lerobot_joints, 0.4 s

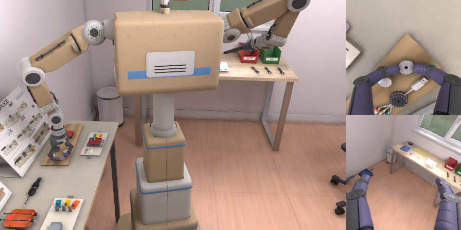R joints 30 132 -103 144 41 10 146, 269 -442 469, 88 23 -41, 34 -92 21, 126, tips 0 -74 146, 0 74 147. L joints -18 66 -50 87 -20 -20 27, 69 486 11, 0 0 -100, -59 81 0, 22, tips 0 24 130, 0 -14 131. Torso joints 722. Base. Camera -1309 254 1001, 85 -19 -49, -21 -98 3
{"right_j1.pos": 30.3, "right_j2.pos": 132.1, "right_j3.pos": -103.2, "right_j4.pos": 143.6, "right_j5.pos": 40.9, "right_j6.pos": 10.4, "right_j7.pos": 145.7, "right_grip.pos": 100, "right_thumb_x.pos": 0.0, "right_thumb_y.pos": -74.4, "right_thumb_z.pos": 146.1, "right_index_x.pos": 0.0, "right_index_y.pos": 73.6, "right_index_z.pos": 146.7, "left_j1.pos": -18.2, "left_j2.pos": 65.8, "left_j3.pos": -50.2, "left_j4.pos": 87.0, "left_j5.pos": -19.7, "left_j6.pos": -19.8, "left_j7.pos": 27.1, "left_grip.pos": 17, "left_thumb_x.pos": 0.0, "left_thumb_y.pos": 24.4, "left_thumb_z.pos": 130.0, "left_index_x.pos": 0.0, "left_index_y.pos": -13.7, "left_index_z.pos": 130.7, "t1.pos": 722.1, "forward.pos": 0.0, "left.pos": 0.0, "turn_left.pos": 0.0}

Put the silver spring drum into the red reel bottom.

{"right_j1.pos": 30.3, "right_j2.pos": 132.1, "right_j3.pos": -103.1, "right_j4.pos": 143.6, "right_j5.pos": 40.9, "right_j6.pos": 10.4, "right_j7.pos": 145.7, "right_grip.pos": 100, "right_thumb_x.pos": 0.0, "right_thumb_y.pos": -74.4, "right_thumb_z.pos": 146.1, "right_index_x.pos": 0.0, "right_index_y.pos": 73.6, "right_index_z.pos": 146.7, "left_j1.pos": -18.0, "left_j2.pos": 71.2, "left_j3.pos": -48.0, "left_j4.pos": 100.7, "left_j5.pos": -24.9, "left_j6.pos": -27.3, "left_j7.pos": 34.8, "left_grip.pos": 5, "left_thumb_x.pos": 0.0, "left_thumb_y.pos": 18.4, "left_thumb_z.pos": 128.0, "left_index_x.pos": 0.0, "left_index_y.pos": -4.6, "left_index_z.pos": 125.7, "t1.pos": 722.2, "forward.pos": 0.0, "left.pos": 0.0, "turn_left.pos": 0.0}
